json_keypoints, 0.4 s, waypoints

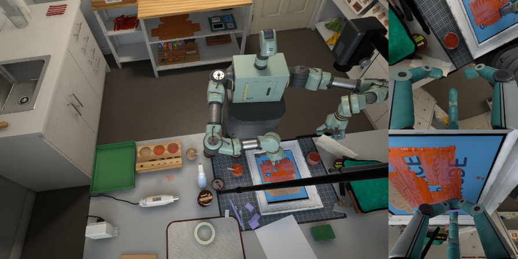R 397 99 58, -3 34 -94, -91 38 17, 1, tips 0 -8 146, 6 1 146, -10 7 148. L 331 329 220, 0 0 -100, 10 -100 0, 44, tips 0 30 133, 26 -15 133, -26 -15 133. Base. Camera 950 -287 1280, -53 -5 -84, 0 100 -7
{"right": {"points": [400.8, 58.1, 171.2, 406.3, 94.4, 56.5, 386.9, 102.6, 60.1], "thumb": [0.0, -7.9, 146.0], "index": [6.2, 0.9, 145.8], "middle": [-9.8, 6.7, 147.5]}, "left": {"points": [330.9, 329.0, 339.6, 334.2, 297.1, 219.6, 328.0, 360.8, 219.6], "thumb": [0.0, 29.8, 132.7], "index": [26.0, -14.8, 132.8], "middle": [-26.2, -15.4, 132.7]}, "base": [0.0, 0.0, 0.000]}

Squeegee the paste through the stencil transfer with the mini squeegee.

{"right": {"points": [381.0, 137.6, 160.4, 385.7, 174.8, 46.0, 367.2, 182.6, 49.5], "thumb": [0.0, 3.2, 139.9], "index": [-7.9, -4.4, 137.5], "middle": [6.5, -4.5, 137.2]}, "left": {"points": [331.2, 328.7, 339.9, 334.5, 296.7, 220.0, 328.3, 360.7, 219.9], "thumb": [0.0, 29.7, 132.6], "index": [26.3, -14.9, 132.9], "middle": [-26.4, -15.6, 132.8]}, "base": [0.1, 0.3, 0.001]}
